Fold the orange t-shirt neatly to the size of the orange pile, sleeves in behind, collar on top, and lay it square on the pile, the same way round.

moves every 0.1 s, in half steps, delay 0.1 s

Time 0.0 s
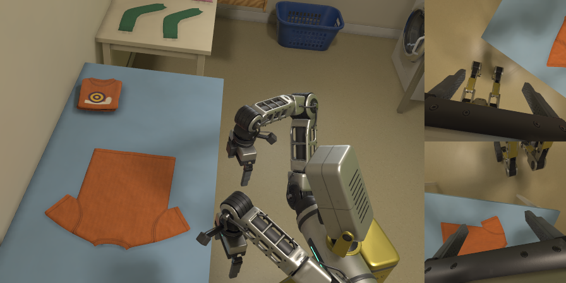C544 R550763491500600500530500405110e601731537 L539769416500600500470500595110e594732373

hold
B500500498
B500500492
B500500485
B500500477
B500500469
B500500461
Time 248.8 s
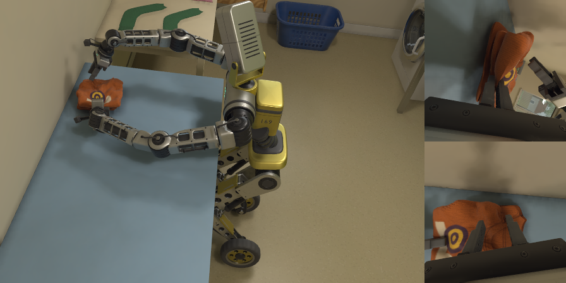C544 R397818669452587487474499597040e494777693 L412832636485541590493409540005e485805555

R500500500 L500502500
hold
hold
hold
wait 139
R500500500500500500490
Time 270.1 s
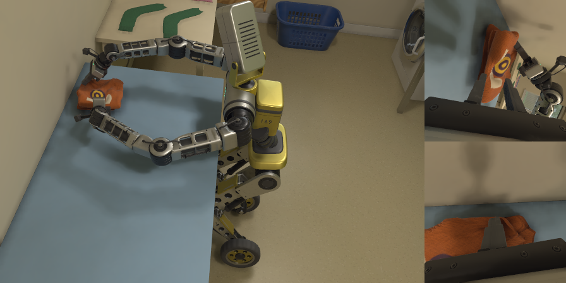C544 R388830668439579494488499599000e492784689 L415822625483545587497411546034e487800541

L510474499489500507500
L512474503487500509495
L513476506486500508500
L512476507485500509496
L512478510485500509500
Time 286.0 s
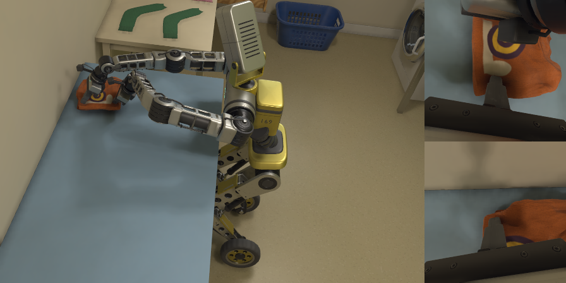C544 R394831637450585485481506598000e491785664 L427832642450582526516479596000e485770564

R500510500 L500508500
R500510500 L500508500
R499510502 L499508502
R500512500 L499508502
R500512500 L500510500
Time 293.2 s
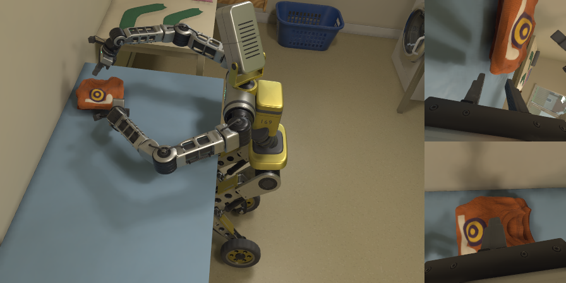C544 R403811663450586491485501599000e496772697 L435828628491551585499414552040e491798529

R498508503502500501500 L496516507509500494500
R499504502 L498510503505500496500
R500502500 L499502502503500499503
hold
hold
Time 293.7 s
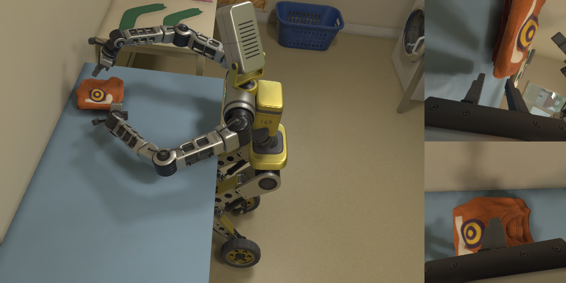C544 R402813664449586492485500599000e496773697 L434831629493547588496412546040e491804531

hold
hold
hold
hold
R499506497 L499502513498500499505
R498512492 L496504528
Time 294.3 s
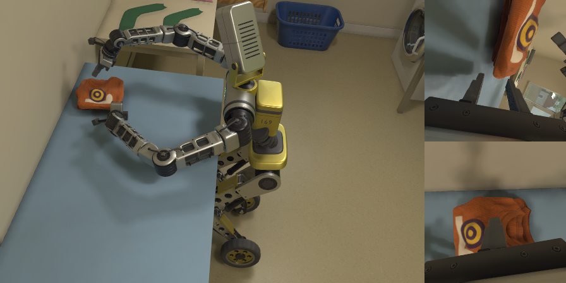C544 R402813663449586492485500599000e496773697 L434831629493547588496412547048e491804531

R498516492 L498506534
R498516492 L498506529
R499516490 L497504527
R499516490 L496502526e494496520
R498514492 L497502527e493496522
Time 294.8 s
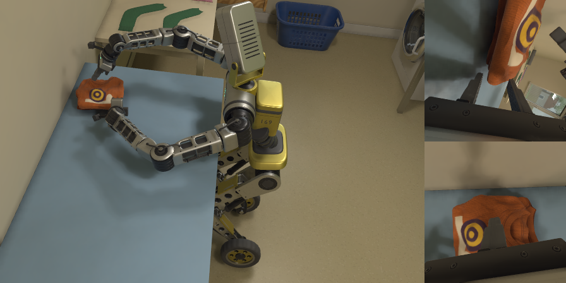C544 R402817661449586492485500599000e495775696 L433832637493547588495412547048e489804538

R498514492 L497502524502500501492e493494519
R498516496 L499504516e495498511
R500516500 L498500506500500500490e500500504
R502514501 Le501504503
R500514500 L500498500500500500490
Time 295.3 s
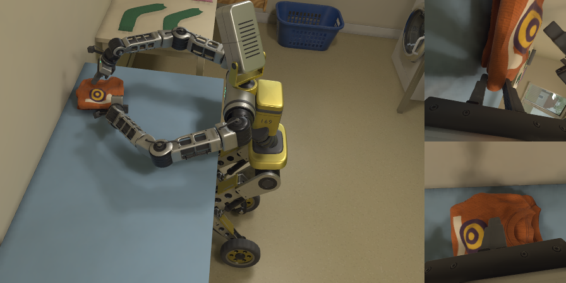C544 R402821660449586492485500599000e495776695 L433832642493547588496412547030e487803542

R500516500 L500500500500500500490
R500516500 L500500500500500500494
R500514500
R500514500 L500500500500500500493
R500514500 L500500500500500500493
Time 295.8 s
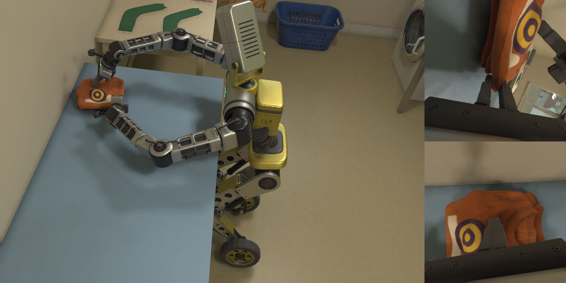C544 R402825660449586492485500599000e495778696 L433832642493547588496412547008e487804542

R500516500
R501516498
R500514500
R500512500
R500514500
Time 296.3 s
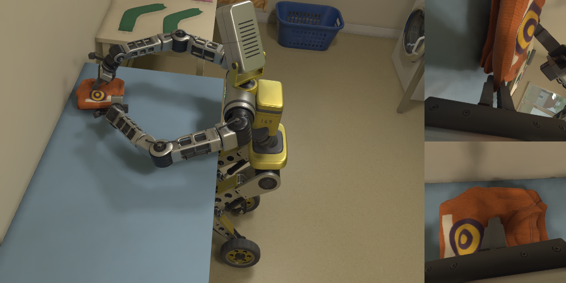C544 R402829660449586492485500599000e494780696 L433832642493547588496412547008e487804542

hold
hold
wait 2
R500502500 L500498500
R500504500 L500494500
L500490500
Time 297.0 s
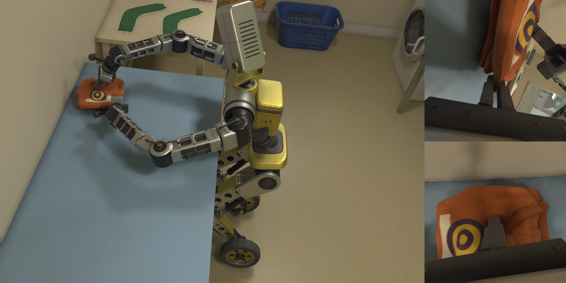C544 R402831660449586492485500599000e494781696 L433832642493547588496412547008e487804542

R499504502 L500490500
R499504502 L500490500
R500506500 L500492500
R499504502 L499494502
R498502506 L498498503
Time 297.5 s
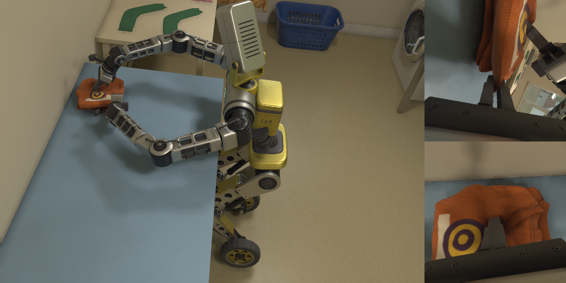C544 R402832660449586492485500599000e494781696 L433830642493547588496412547008e487802541

R498502506 L496500507
R498502506 L494500506
R496502507 L495500504
R496500507 L497500505
R498500506 L497500505
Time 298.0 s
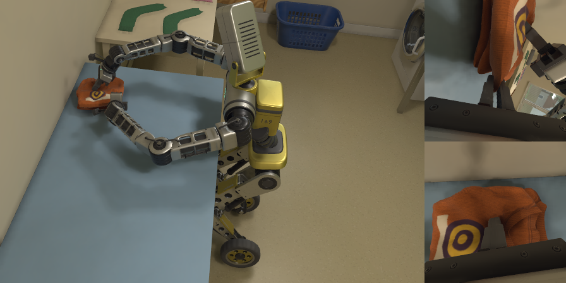C544 R401832662449586492485500599000e494782696 L432829643493547588496412547008e487802543

R498500506 L497500505
R497500508 L496500507
R497502508 L496500507
R497502508 L497500505
R497500505 L495500504
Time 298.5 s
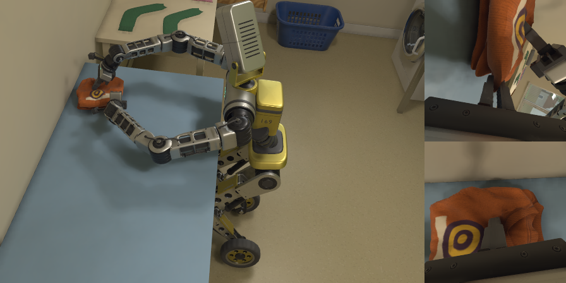C544 R401832663449586492485500599000e495782697 L431829644493547588496412547008e486802545

R498500503
hold
hold
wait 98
L500498500500500500510
L500498500500500500516
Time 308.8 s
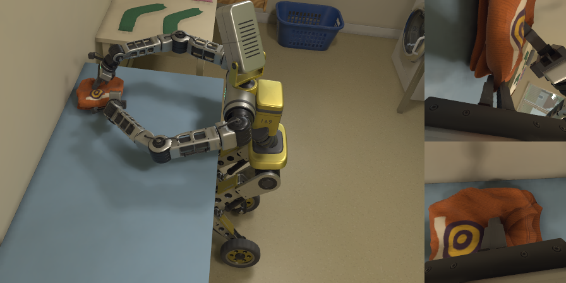C544 R401832664449586492485500599000e495782697 L431829645493547588496412547008e486802546

hold
L503500499500500500506
L503498499
L501500498
L506500494
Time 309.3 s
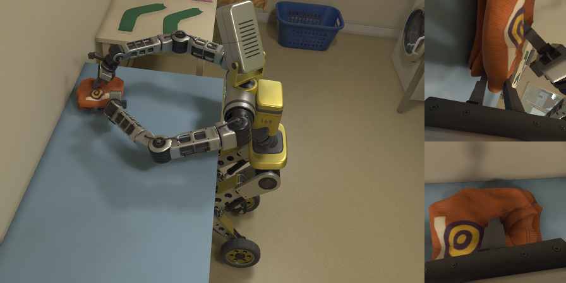C544 R401832664449586492485500599000e495782697 L431829645493547588496412547030e486802545

L513502491500500500504
L514504490
L514504490
L516502486
L520502484
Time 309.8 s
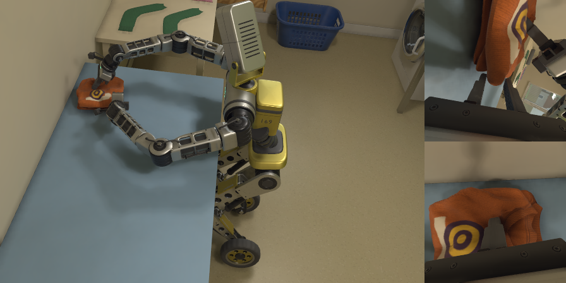C544 R401832664449586492485500599000e495782697 L434829643493547588496412547034e487802542

L519502481
L519500481497500501497
L517490485492500505500e503470476
L515476491487498509500
L515468491485498509500
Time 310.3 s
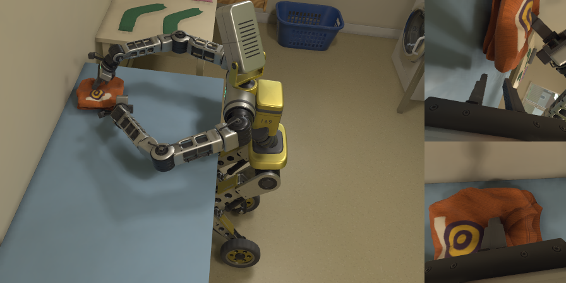C544 R401832664449586492485500599000e495782697 L439829638492549587497413549031e489800535

L513468491482498510495
L507470500481498512500
L501472510480496513496
L499474516478496512500
L498472515478496512496
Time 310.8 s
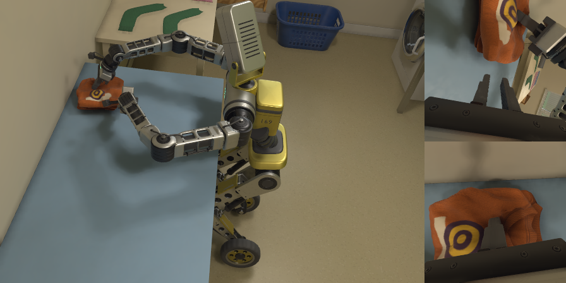C544 R401832664449586492485500599000e495782697 L441821637484561577504422563022e488785534

L498472515478496512500
L498472515477498514496
L499472516477498514500
L499474516478496512496
L498472515480496513500
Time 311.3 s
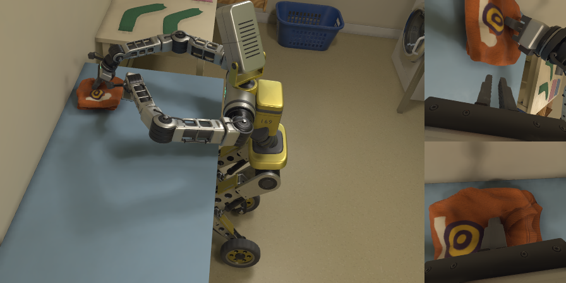C544 R401832664449586492485500599000e495782697 L441813642473574562511438578014e487771543

L499474513480496513500e506454539
L499484509487498509500e506468525
hold
hold
hold
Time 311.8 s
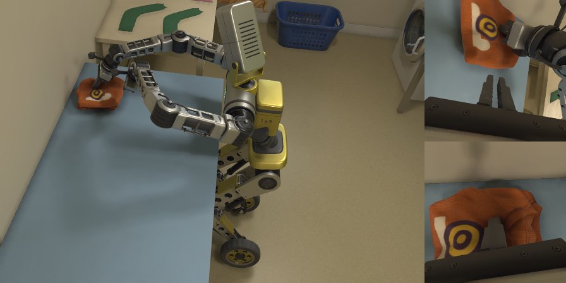C544 R401832664449586492485500599000e495782697 L441808644465579551514450586010e488762550

hold
hold
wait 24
R500490500 L487510499493500503503
R500480500 L475520498486498508497
R500474500 L471526498485498509500
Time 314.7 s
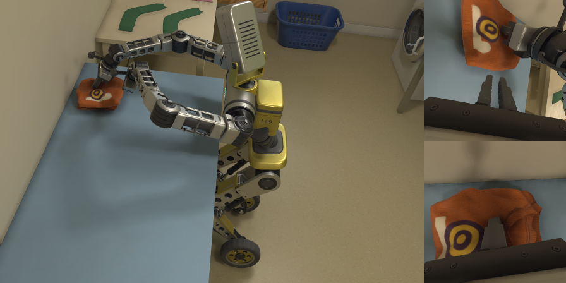C544 R401830664449586492485500599000e495781697 L439809644464580549514453587013e488762551

R498474499 L469524497485498509500
R493474500498500503500 L469524497485498509500
R488474504495500504500 L471524498486496508495
R485472509494500506500 L471524498486496508500
R481474507494500506500 L471524498486498508500
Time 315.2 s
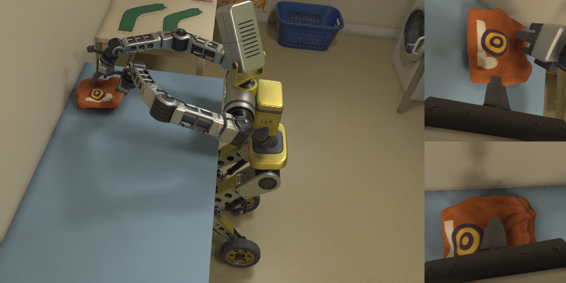C544 R399823664448585490485502599000e495779696 L430816644456582536515467593000e487763559

R479486511 L478528498491500506500
R475502513 L483532497e496510510
R473508513 L485534498
R474508515 L487534499
R485512509 L494528498
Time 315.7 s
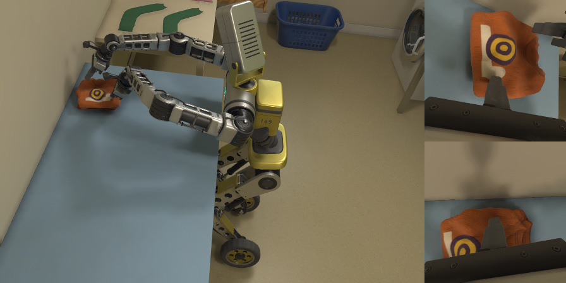C544 R393821668446583488485504599000e493780691 L425824643454583532516472595000e486766563

R494518501 L498520499
R500518500 L502518501
R500518500 L500518500
R499518502 L500518500
R500518500 L500518500
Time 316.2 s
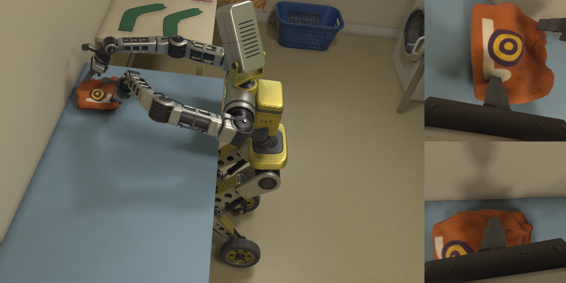C544 R391826668446583489485504599000e492783688 L424830643453582532516472595000e485770564

R500518500 L500516500
R500518500 L500510500
R500518500 L500508500
R502516501 L500508500
R500510504 L500508500
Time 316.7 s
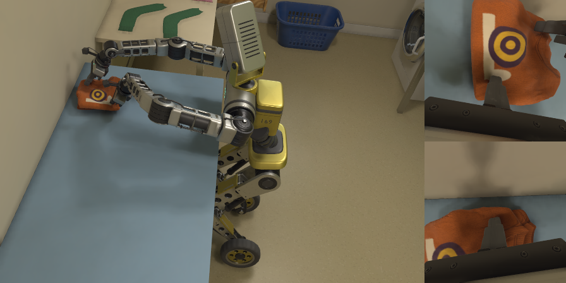C544 R391831668446583489485504599000e492785688 L425833643453582532516472595000e484771564

R498506506
R498502506
R498502506
R498502506
R498502506
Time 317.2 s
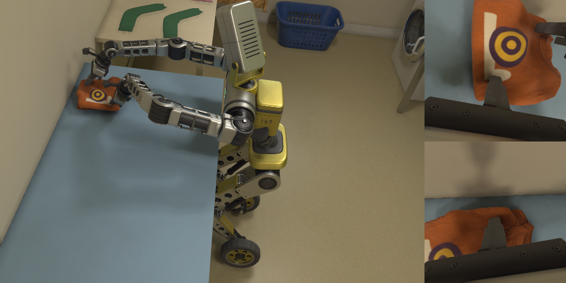C544 R391832670446583489485504599000e492786689 L425833643453582532516472595000e484772564

R497500508
R497502508
R498502506
R498500506
hold
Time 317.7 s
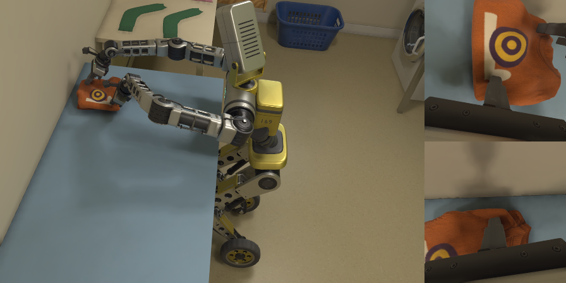C544 R391832671446583489485504599000e492786688 L425833643453582532516472595000e484772564

hold
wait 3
R500496500 L500496500
R500488500 L500490500
R499484502 L500484500
R500486500 L500482500
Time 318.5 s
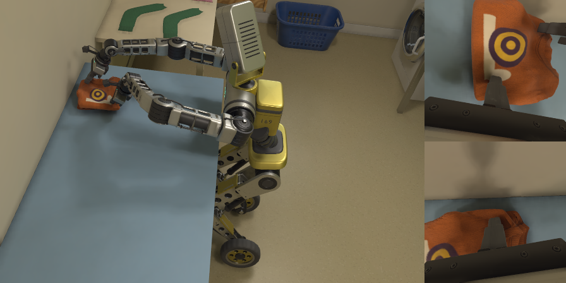C544 R391830672446583489485504599000e492785688 L425832643453583532516472595000e484771564

R500486500 L497482501
R500484500 L499482502
R503476499 L503476499
R506468499 L507468497e507474497
R506464502 L507464497e507474497
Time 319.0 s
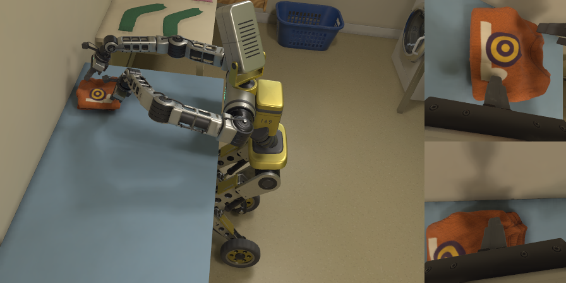C544 R391825672446583489485504599000e492783688 L425826643454583532516472595000e485769563

R507466500500500500510 L507466497500500500510
R508470498500500500508 L506474494500500500508
R511474497501500498506 L509478494498502499510
R511472497500502496500 L511478493499504497500
R514468497500502496521 L513476491501504498521
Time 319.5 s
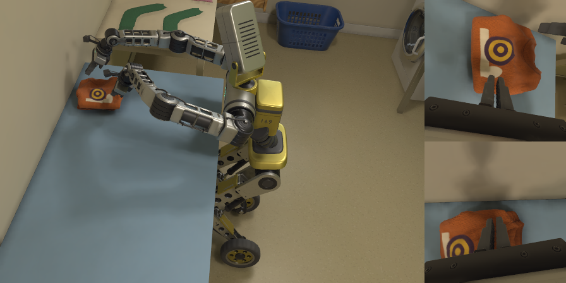C544 R394816672446584489485503599006e493778692 L427818642454583532517473595016e486764561

R518464495500502496500 L516474486501504498500
R522460495500502496535 L520472484499504497514
R526460493500502496500 L523470482499504497500
R529460492500502496514 L524472480500504496514
R534460491502502494500 L527472477502506497500
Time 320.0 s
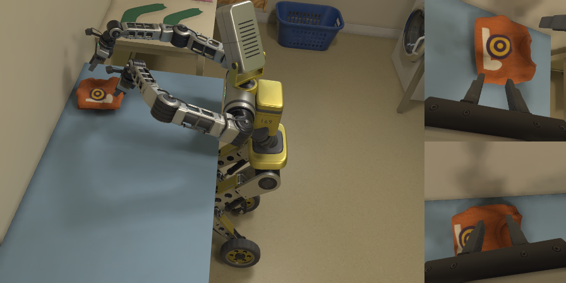C544 R399806670450586491488504599054e495772694 L432811637457584534520472594054e488760555

R537460490500502493514 L530472474501506498514
R540462490500502493500 L534476472499506497500e516480463
R541464488502502494513 L535478470500506496513
R544468487502502494500 L536482469500506496500
R545472486500502493512e519474519 L537484467500506496512
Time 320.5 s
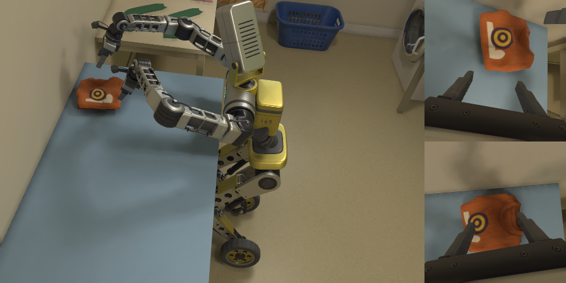C544 R410795667454589492490503599082e498765698 L441804630462585537524470592082e492756545

R546476487 L539486468
R544480487500502496510 L536488469499504497510
R541482488500502496500 L534492472499504497500
R538484488500500496506 L531494473499504497506
R534488491500500496500 L528494475501504498500
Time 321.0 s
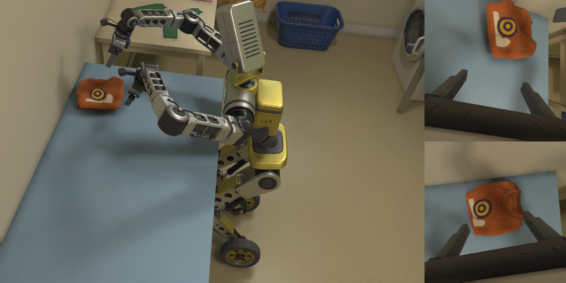C544 R421789663458591493492503600110e503760704 L451801621465585538527470591110e496755534

R526492493500502496500 L522496481501504498500
R515496495 L512500489
L504500498
hold
hold
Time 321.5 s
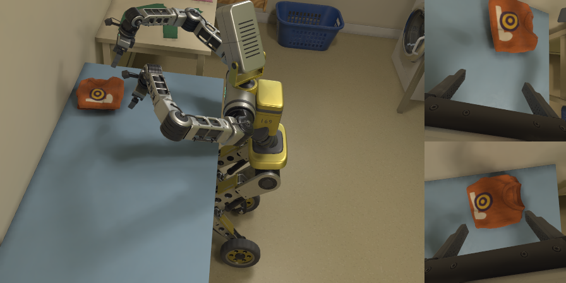C544 R426788662460591494492503600110e505758706 L455800618467586540529469591110e499755529

hold
hold
hold
hold
hold
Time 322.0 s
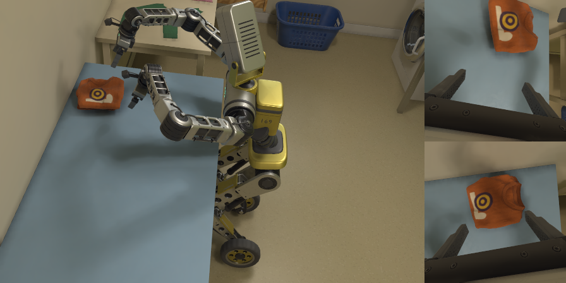C544 R426788662460591494492503600110e505758705 L455800618467586540529469591110e499755529

hold
hold
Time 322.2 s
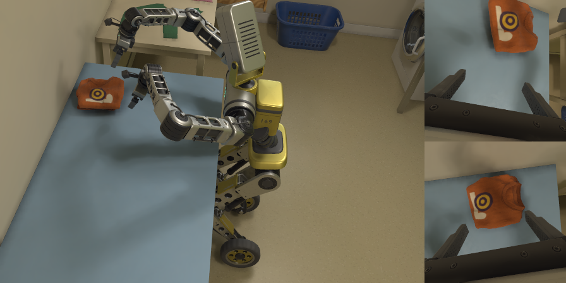C544 R426788662460591494492503600110e505758705 L455800618467586540529469591110e499755529

hold
hold
hold
hold
hold
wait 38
done
